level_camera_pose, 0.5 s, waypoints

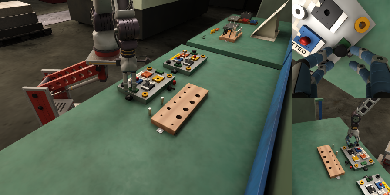R -68 443 664, 0 100 1, 11 1 -99, 35, tips 18 -25 147, 18 26 147, -18 25 147, -18 -25 146. Base. Camera 503, 1 61 79, 100 -2 0
R483611416500600501511501401035t500500500i500500500m500500500r500500500 B500500500

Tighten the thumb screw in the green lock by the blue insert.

R486611412500600501594501465035m500499500
